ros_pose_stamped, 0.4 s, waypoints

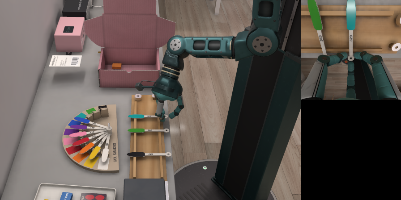R 247 -126 29, 0 0 -100, -90 -44 0, 22, tips 0 -20 152, 17 10 153, -17 10 153. Base. Camera 869 624 897, -46 -62 -64, -82 58 3
pose: {position: {x: 0.2465, y: -0.1255, z: 0.0291}, orientation: {x: -0.848, y: 0.530, z: 0.001, w: 0.001}}
gripper: {position: 0.0225}
thumb: {thumb_x: 0.0000, thumb_y: -0.0199, thumb_z: 0.1523}
index: {index_x: 0.0166, index_y: 0.0096, index_z: 0.1526}
middle: {middle_x: -0.0169, middle_y: 0.0098, middle_z: 0.1526}
base: {forward: 0.0000, left: 0.0000, turn_left: 0.000}

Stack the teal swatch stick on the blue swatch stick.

pose: {position: {x: 0.2465, y: -0.1256, z: 0.0258}, orientation: {x: -0.848, y: 0.530, z: 0.000, w: 0.001}}
gripper: {position: 0.0153}
thumb: {thumb_x: 0.0000, thumb_y: -0.0149, thumb_z: 0.1523}
index: {index_x: 0.0116, index_y: 0.0066, index_z: 0.1526}
middle: {middle_x: -0.0119, middle_y: 0.0068, middle_z: 0.1526}
base: {forward: 0.0001, left: 0.0000, turn_left: 0.000}
